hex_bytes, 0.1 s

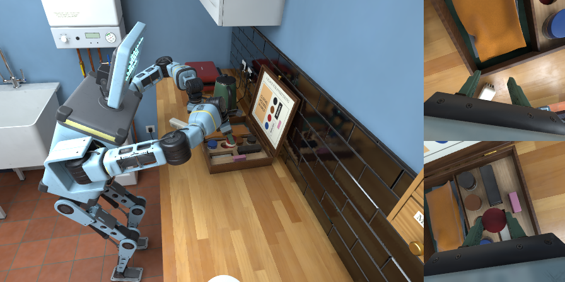R 117 769 1009, 39 92 8, 16 1 -99, 49. L -56 797 1194, 5 100 -1, -35 1 -94, 60. Base. Camera 885, 2 62 79, 100 -3 0

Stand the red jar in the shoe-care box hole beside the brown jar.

7C074682E800800800A556E27EF8077F27E589E751800800800
